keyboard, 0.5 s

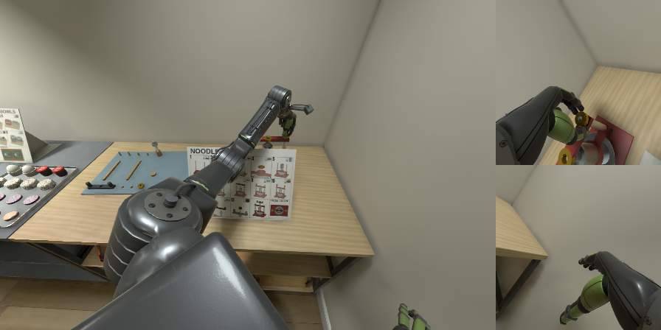R 354 574 27, 46 81 36, 64 -58 50, 96, tips 15 -12 123, 21 106 124, 4 106 125, -13 107 122, -28 104 102. L 179 409 653, 0 100 -1, -54 -1 -84, 31, tips 15 -24 125, 24 -69 125, 6 -70 125, -10 -40 65, -22 -39 59. Base. Head 51 43. Camera 646, 0 68 74, 100 0 0

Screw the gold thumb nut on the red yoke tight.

R> d1 s1 L> d1 r1 e3 x25 thumb 2 -14 -4 index -1 6 -2 middle 0 6 -2 ring 0 0 -2 little 1 0 -2
